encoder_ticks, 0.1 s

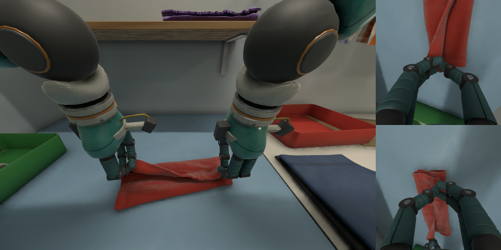R joints 114 39 -124 118 -110 42 101, 403 -86 70, 24 4 -97, -96 -14 -24, 0, tips 0 -6 145, 12 4 146, -12 4 146. L joints 80 54 -86 121 -118 76 -83, 404 139 73, 25 4 -97, -96 -13 -25, 0, tips 0 9 146, 12 0 145, -12 -7 148. Torso joints 485. Base. Head 0 29. Camera 199 0 289, 88 0 -48, 0 -100 0
3342,2491,637,3385,794,2529,3199,0,0,-6,145,12,4,146,-12,4,146,2958,2662,1071,3425,702,2915,1106,0,0,9,146,12,0,145,-12,-7,148,485,0,0,2048,2047,2374

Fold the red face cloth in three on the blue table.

3342,2491,637,3385,793,2529,3199,0,0,-4,144,12,2,146,-12,3,146,2954,2661,1068,3431,683,2915,1117,0,0,0,142,12,2,144,-12,2,144,485,0,0,2048,2048,2375
